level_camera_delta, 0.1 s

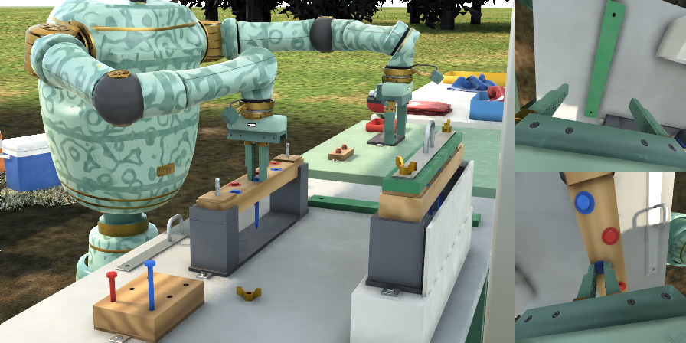R 0 340 1325, 1 100 1, -91 0 40, 14. L 316 296 1527, 0 100 -1, -40 -1 -92, 110. Base. Camera 486, 0 24 97, 100 0 0

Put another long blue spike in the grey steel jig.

R501500500500500500515 L500500500 B500500500
